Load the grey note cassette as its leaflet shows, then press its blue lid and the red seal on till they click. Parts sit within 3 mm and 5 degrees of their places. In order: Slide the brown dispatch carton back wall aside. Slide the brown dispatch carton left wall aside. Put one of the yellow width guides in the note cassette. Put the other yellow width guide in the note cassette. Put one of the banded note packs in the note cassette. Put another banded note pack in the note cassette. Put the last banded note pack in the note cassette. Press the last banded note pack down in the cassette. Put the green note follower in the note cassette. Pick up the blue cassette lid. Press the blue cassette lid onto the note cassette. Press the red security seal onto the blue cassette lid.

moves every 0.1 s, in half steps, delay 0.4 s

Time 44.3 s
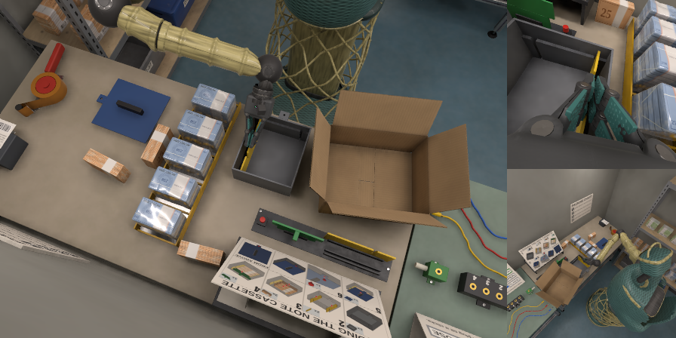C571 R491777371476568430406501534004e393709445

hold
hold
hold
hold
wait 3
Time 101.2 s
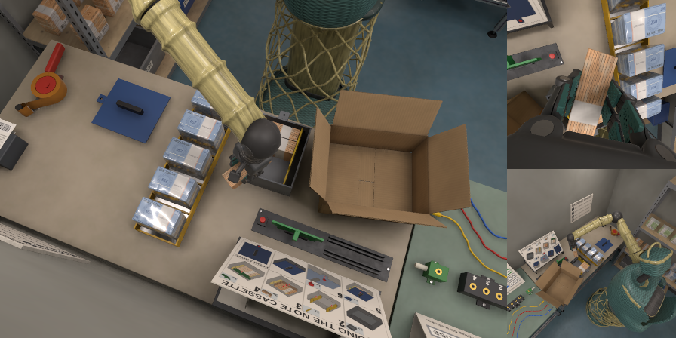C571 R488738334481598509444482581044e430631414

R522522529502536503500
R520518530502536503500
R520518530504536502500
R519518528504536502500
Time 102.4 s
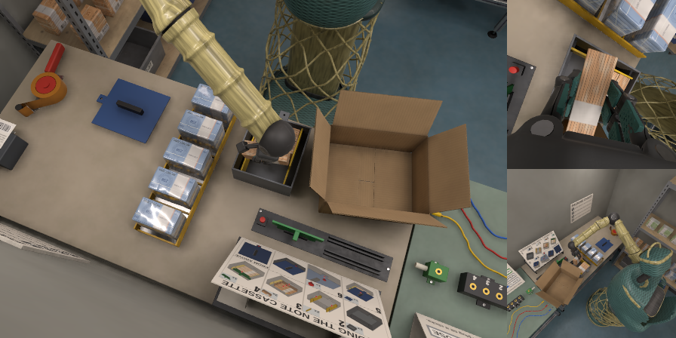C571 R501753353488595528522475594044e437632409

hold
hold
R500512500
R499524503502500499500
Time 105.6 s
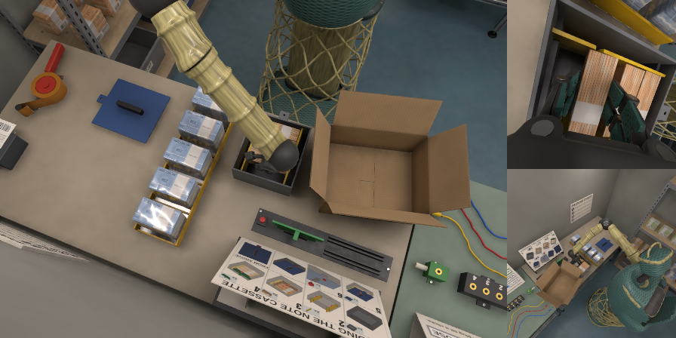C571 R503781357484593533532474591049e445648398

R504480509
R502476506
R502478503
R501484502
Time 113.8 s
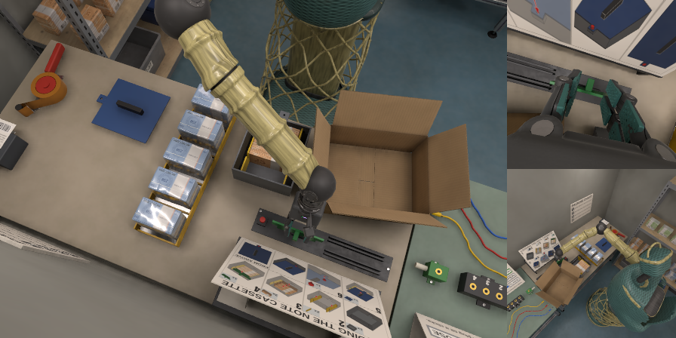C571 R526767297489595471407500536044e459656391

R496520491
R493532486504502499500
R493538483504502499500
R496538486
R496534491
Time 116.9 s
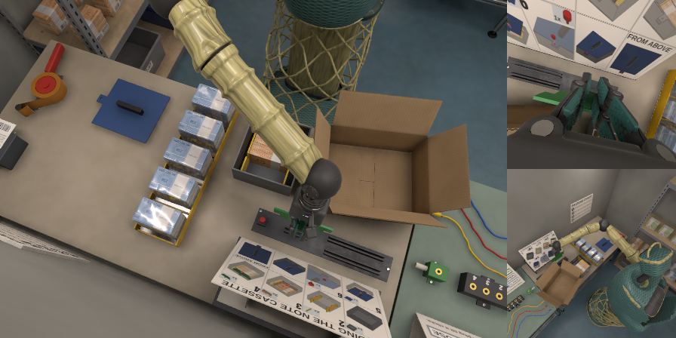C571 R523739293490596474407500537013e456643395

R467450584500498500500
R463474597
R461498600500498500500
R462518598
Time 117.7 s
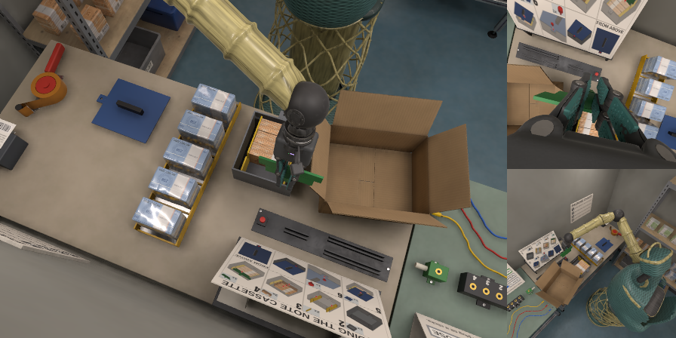C571 R513711321490595471406501534013e436620417

R489602531
R498602518
R511590519
R520568523
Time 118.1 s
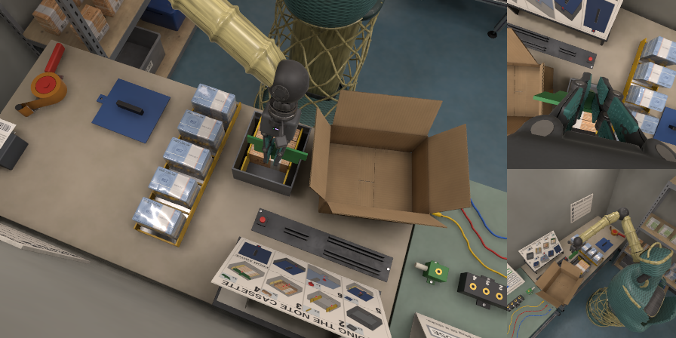C571 R506723338490595471406500533013e425621424

R520542523
R517524518
R509510511
hold
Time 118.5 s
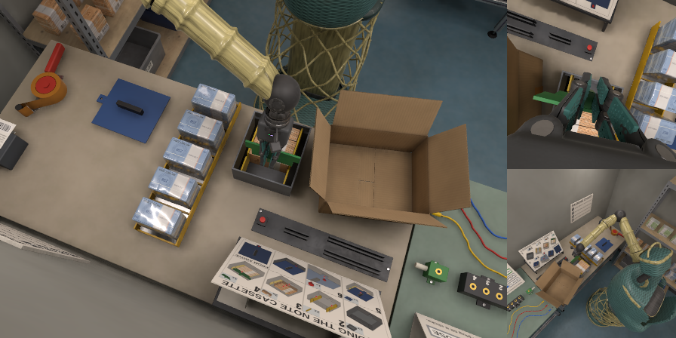C571 R506746344490595471406500533013e426631418

R500498500
hold
R500500500
R490506499
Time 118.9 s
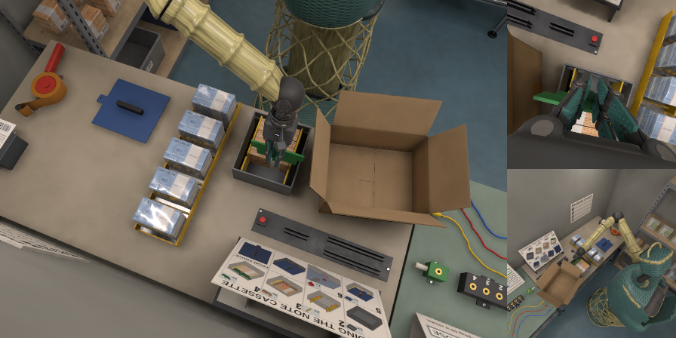C571 R508751347490595470406500533013e427632416

R478514500
R471518500e473522511
R471518500501500497500e476520511
R481526501e486516504
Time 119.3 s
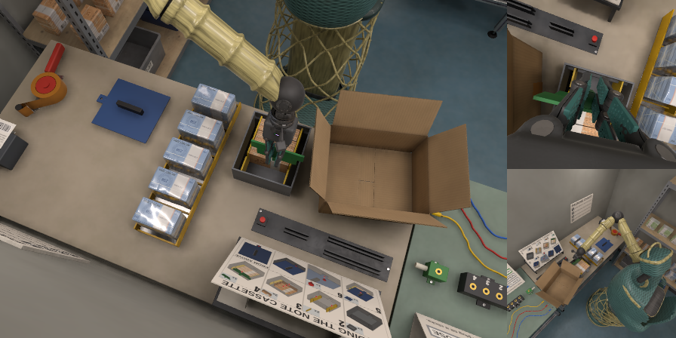C571 R508751347490595471406500533013e427632416

R491532501500500500500e497520495
R499540503
R502542503
R501542504
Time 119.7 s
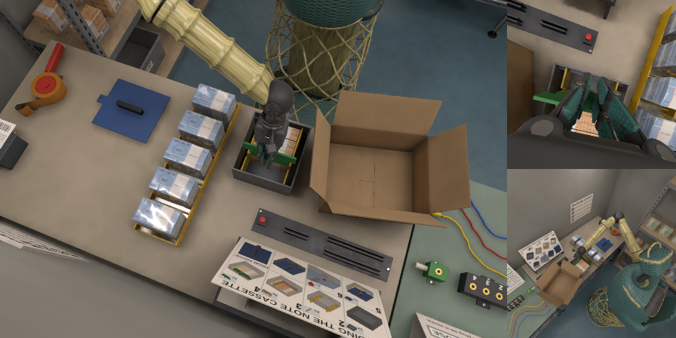C571 R502755347491595471406501533013e422636418

R501540504
R501534502
R501532502
R501534502
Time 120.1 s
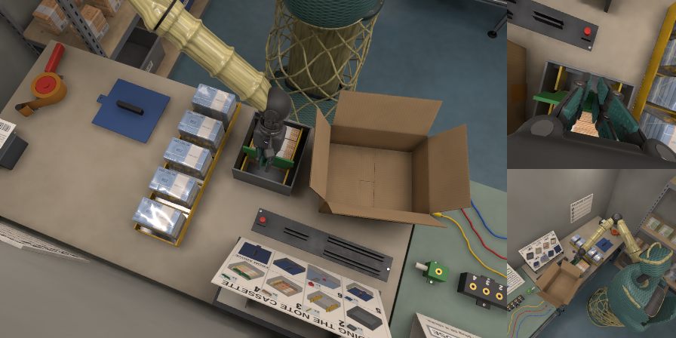C571 R502764348490595471406501533013e422641416

R501538502
R502534499
R502524499
R501510502
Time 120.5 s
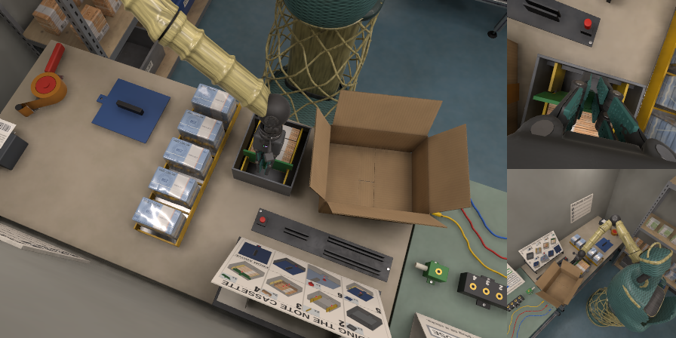C571 R502772348490595471406501533013e423646414

hold
hold
R500500500
R500500500500500500513
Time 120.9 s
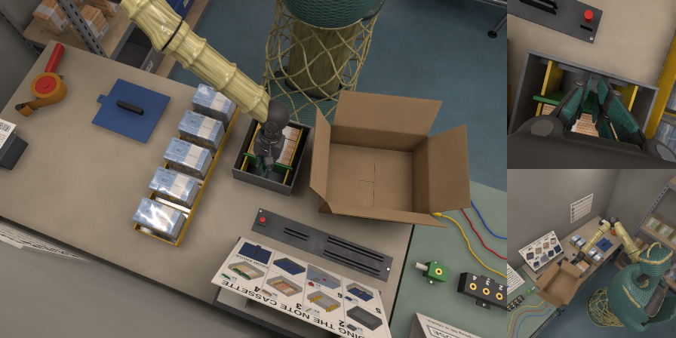C571 R502779348490595471406501533013e424650411

hold
hold
hold
hold
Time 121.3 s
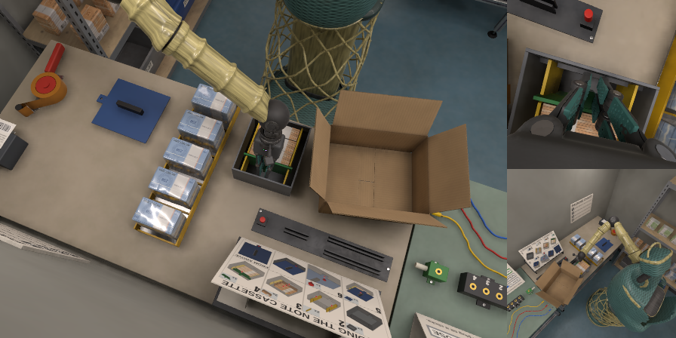C571 R502779348490595471406501533013e424651411

hold
R500488500
R500474500
R502458499
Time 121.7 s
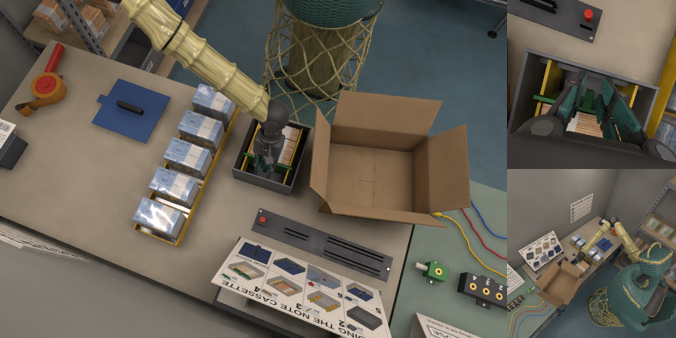C571 R502779348490595470406501533026e424651411

R503446501
R500436500
R500430500
R500434500
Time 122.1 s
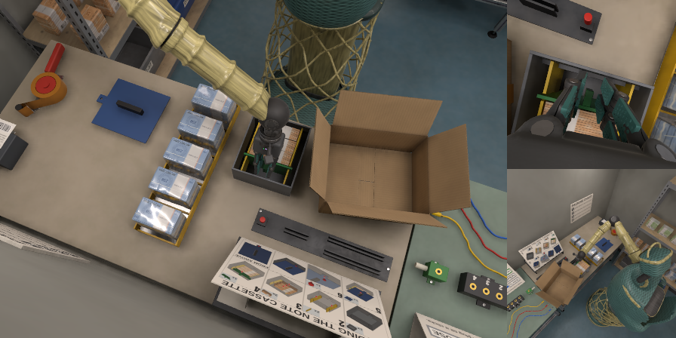C571 R502775348490595470406501533026e423649412

R500446500
R502464499
R502478499
R500490500
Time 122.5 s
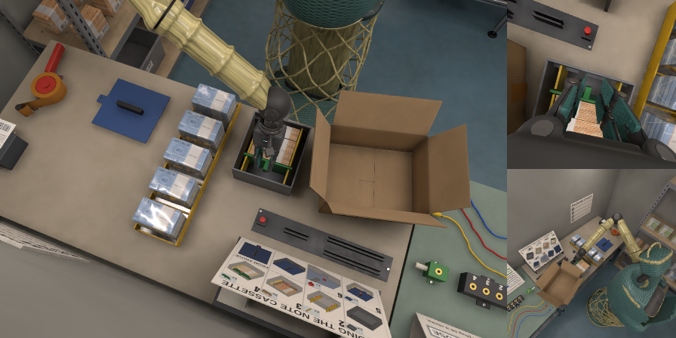C571 R502761348490595470406501533026e422640416

R500496500
hold
hold
B496500496
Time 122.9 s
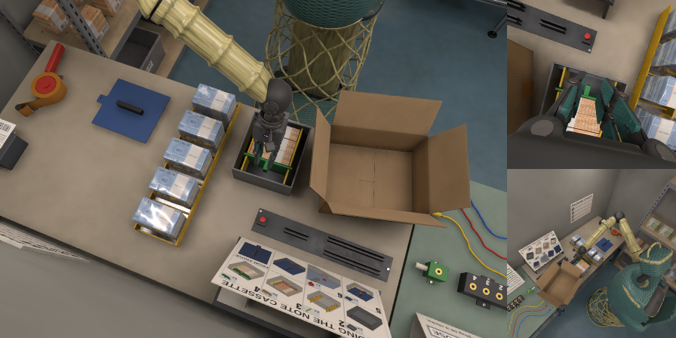C571 R502754348490595470406501533026e422635419

B484500487
B469501474
R501492512 B456501463
B450502458
B451502458
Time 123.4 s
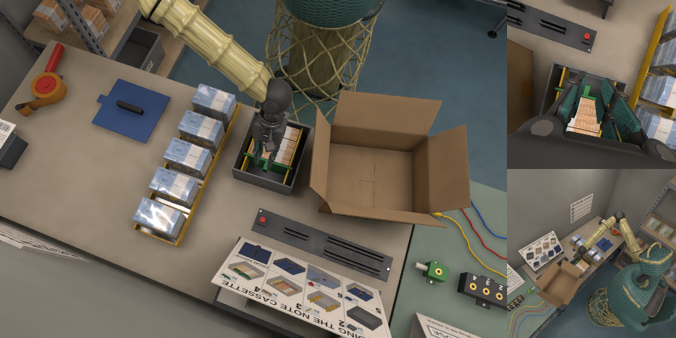C571 R501754348490595471406501534026e422634421

B457501465
B471501478
B487500490
R500504494
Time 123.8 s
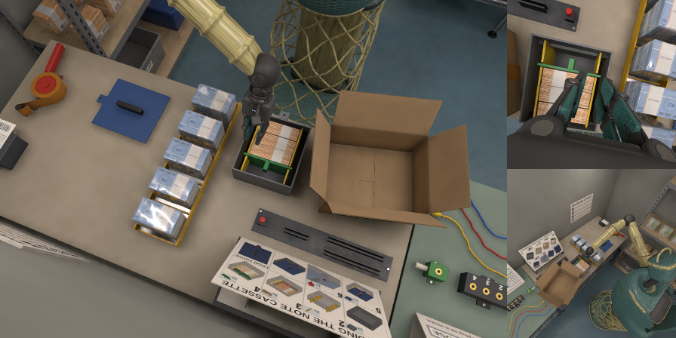C571 R493754372487595472410501543026e421634451

R502502496
hold
hold
hold
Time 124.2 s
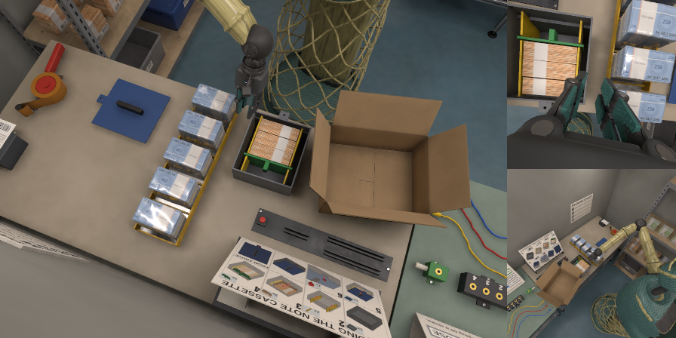C571 R488753388485595472413501549026e422634472

hold
hold
hold
hold
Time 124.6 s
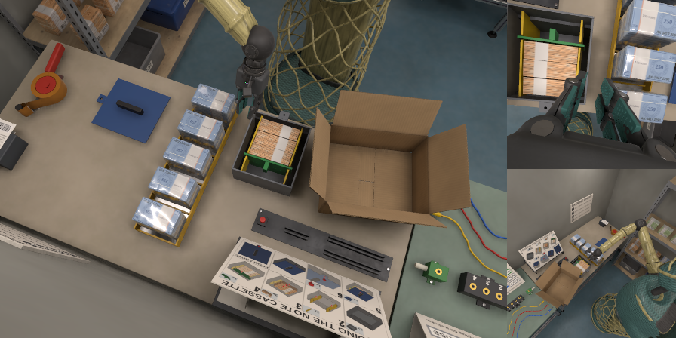C571 R489754388485595473413501549026e422634472

R499482501
R494464500500498500500
R480452505497490500500
R462452512497482500524
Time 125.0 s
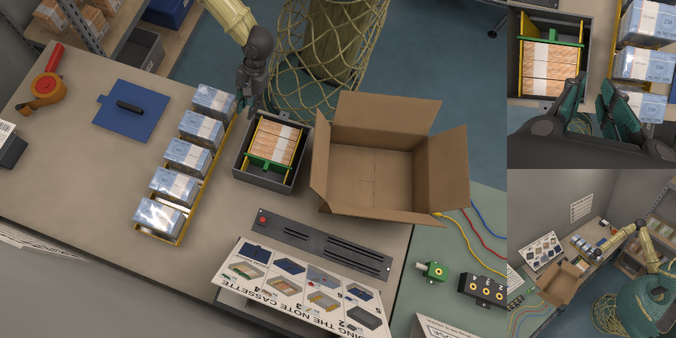C571 R489754388485595473413501549026e422634472

R436474517496474498500
R418504521494466497500
R410520522494464497500
R412522521493464498500
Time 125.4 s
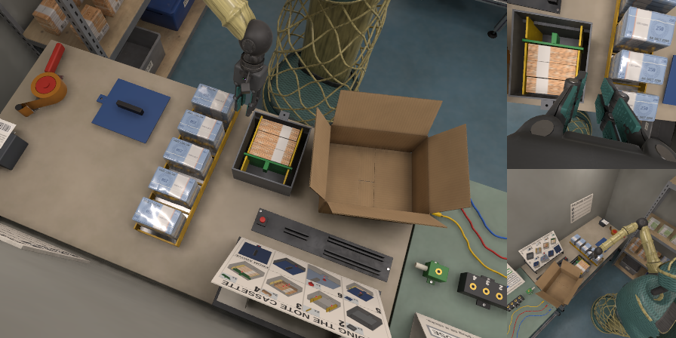C571 R487747388486595471412501547026e420631477

R415522521493462498500
R415522521493462498500
R412524521493464498500e453548590
R410524522493464498500
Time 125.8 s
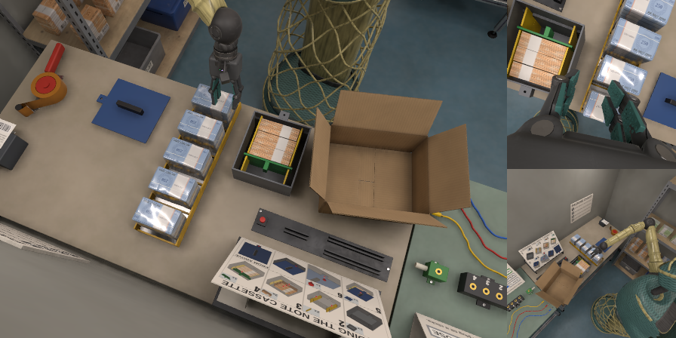C571 R470746392495594466403504525050e409633494

R410522522493464498500
R413522522493464498500
R415522521493462498500
R415522521493462498500
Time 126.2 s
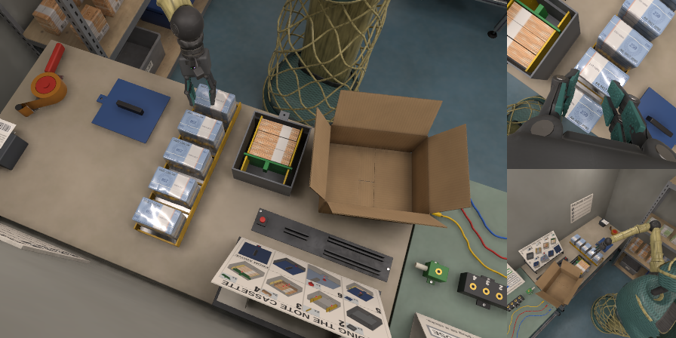C571 R452751397507592461400506497050e398642513

R412522521493462498500
R412524521493464498500
R413522522492464500500
R415522521492462500500
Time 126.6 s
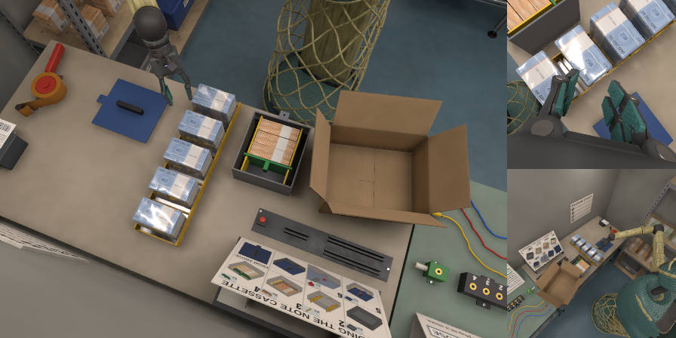C571 R433756402519590461405507469050e391653529

R413522522494462500500
R413524522494464500500
R413524522493464498500
R413524522493462498500
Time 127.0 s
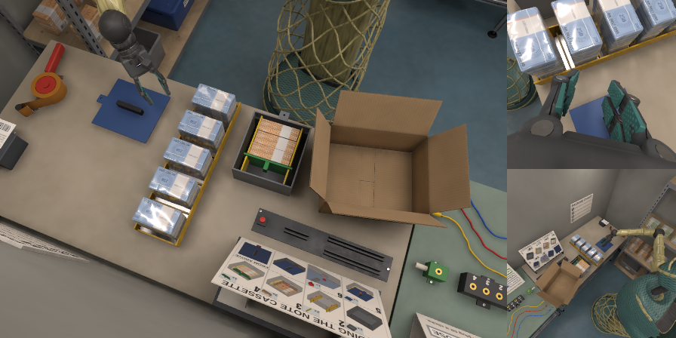C571 R413761407532587463417506444050e388666540

R415522521494462500500
R419524520494466500500
R435530516494472500500
R453536512496478501500
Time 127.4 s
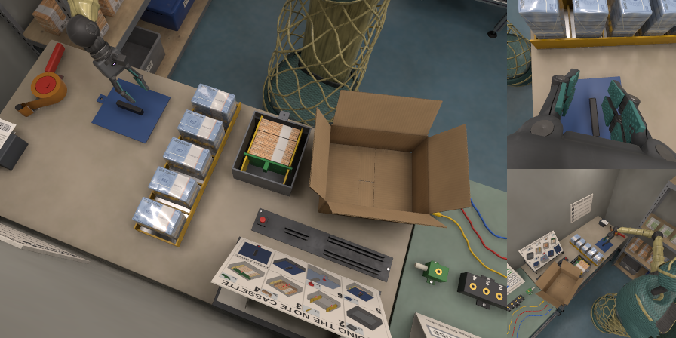C571 R394766412543585469436504423050e387675541

R476534507499488501500
R491530503
R500516500
hold
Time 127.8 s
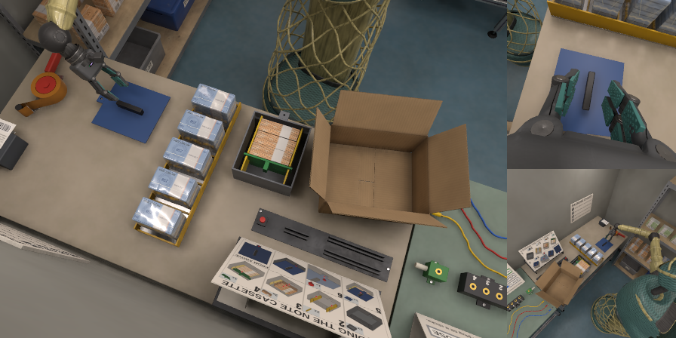C571 R377772417551583477457501410050e388682536

hold
hold
hold
R506512497
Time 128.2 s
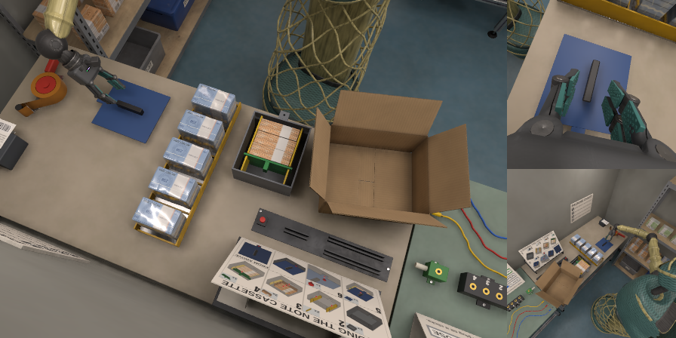C571 R373778418552583479462500407050e388686532

R511526495
R517536492
R519540490
R519540490
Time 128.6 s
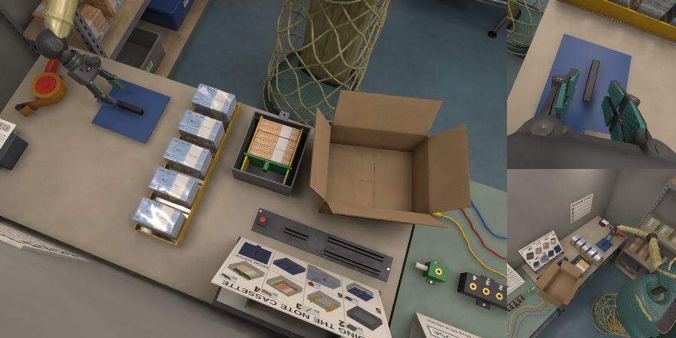C571 R373778417552583479462500407050e388686532

R517536492
R514528495
R510520496
hold
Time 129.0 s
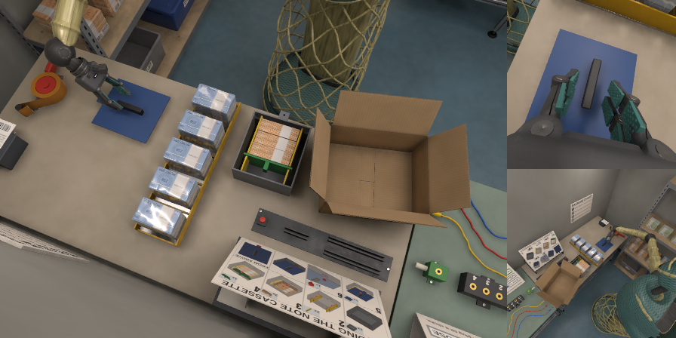C571 R376786416552583479462500407050e389689530

R503502500
R503498500499500501460
R503498500500498500460
R500498500500500500460
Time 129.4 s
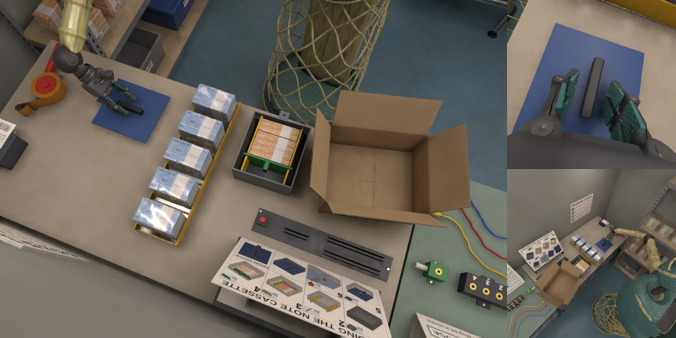C571 R379792415552583479462500407050e389692528

R501500499500500500476
hold
hold
hold
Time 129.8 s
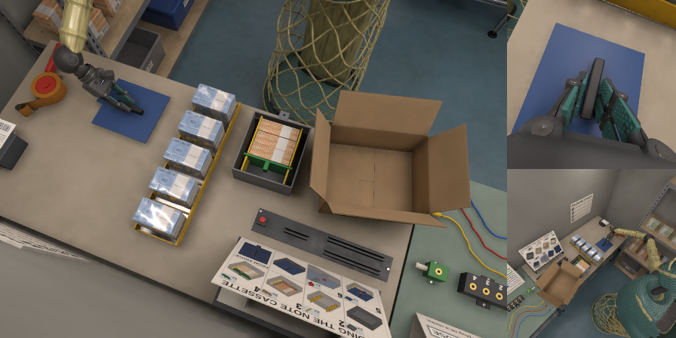C571 R379792415552583479463500407018e389692528

hold
R501482501
R501462501
R501432499
R507412499500502500500
R518396496500506500500
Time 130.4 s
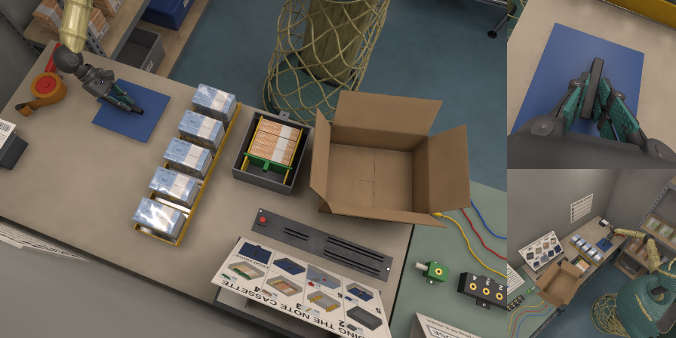C571 R379792415552583479463500407018e389692528

R531394495500510500500
R551402493500516500500
R570416489499520499500
R588438485500526497500
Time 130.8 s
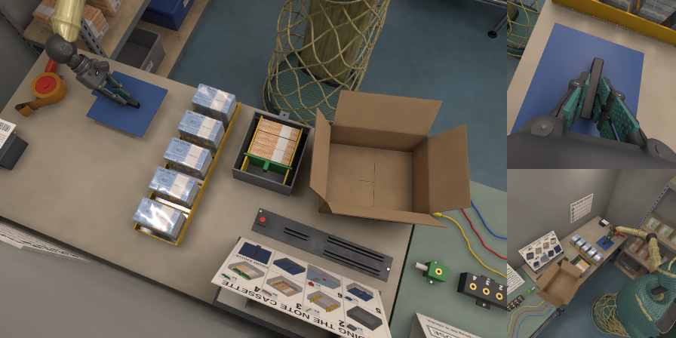C571 R380777415551583478461500408018e388686532

R599458482500530497500
R606480484499532499500
R608490482499534499500
R609496484500536497500
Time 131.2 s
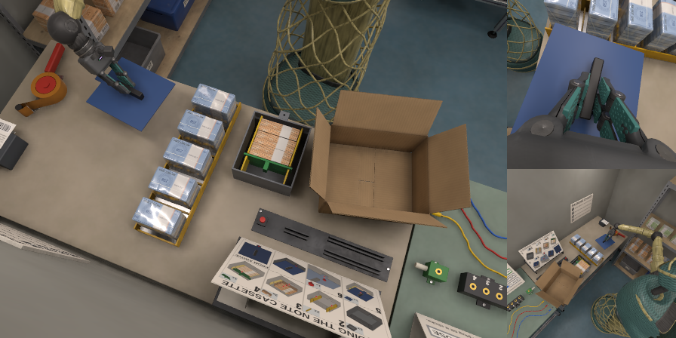C571 R392758412547583471449499414018e387676541

R611496483500534497500
R608498482499532499500
R604498484499532499500
R595498486499530499500
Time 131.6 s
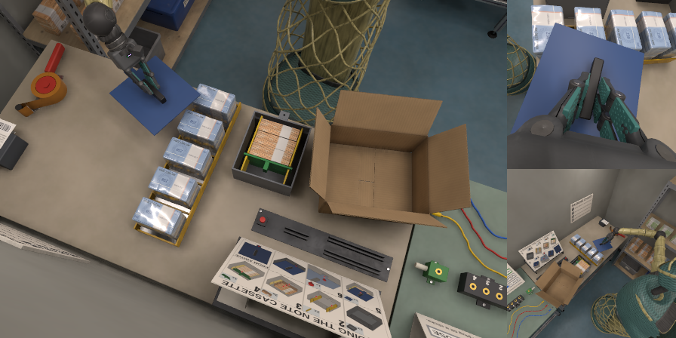C571 R417755408537583459426500432018e388668545

R588496488501526499500
R585498488501526499500e508480451
R587498486501526499500e505504451
R588500488500528497500
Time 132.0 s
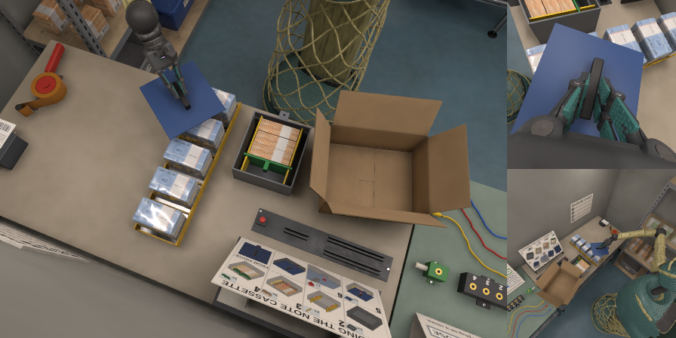C571 R436755405528583451413499450018e389661540

R592498486499530499500
R601498484500532500500
R608498482500534500500
R611498483500536500500
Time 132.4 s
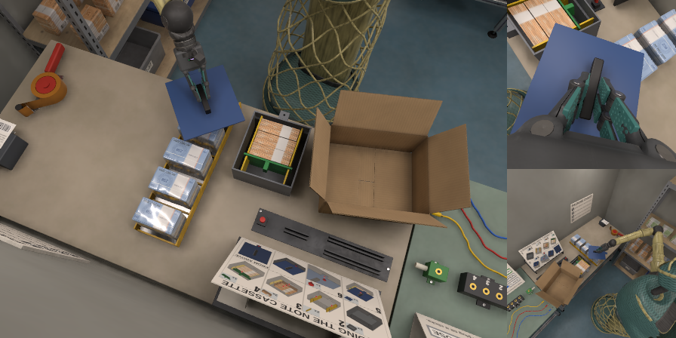C571 R457755402516583447404500471018e391656526

R611498483499536499500e539532382
R608500482499534499500
R605500485500532497500
R602500485501532499500
